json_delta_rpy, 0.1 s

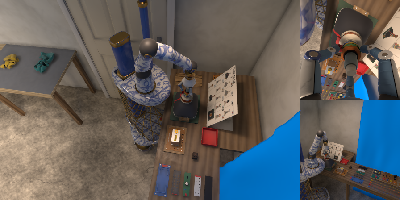R 313 187 244, 0 0 -100, 86 52 0, 57, tips 0 -37 147, 31 18 146, -31 18 147. Base. Camera 786 -461 1366, -45 30 -84, 65 75 -8

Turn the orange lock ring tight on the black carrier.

{"arm": {"grip": 0.38, "thumb": {"thumb_x": 0.0, "thumb_y": 3.3, "thumb_z": -0.2}, "index": {"index_x": -2.5, "index_y": -1.4, "index_z": 0.0}, "middle": {"middle_x": 2.2, "middle_y": -1.9, "middle_z": -0.4}}}
